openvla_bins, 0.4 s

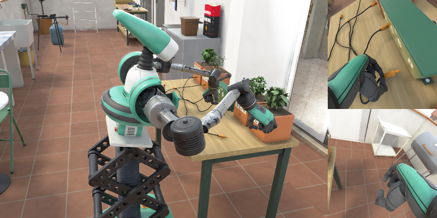R 390 89 1170, 6 80 59, 94 16 -31, 12, tips 17 28 106, 17 66 108, 7 44 74, -10 40 66, -21 39 59. L 310 -22 1787, 24 94 24, 36 14 -92, 0, tips 17 -37 106, 19 -53 108, 7 -45 63, -10 -43 56, -22 -42 51. Base. Camera 758, 1 -91 -42

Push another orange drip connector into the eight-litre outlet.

128 128 128 128 128 128 32 128 128 128 128 128 128 128 128 128 128 128 128 128 128 128 136 127 130 128 128 128 0 128 128 128 128 128 128 128 128 128 128 128 128 128 128 128 128 128 128
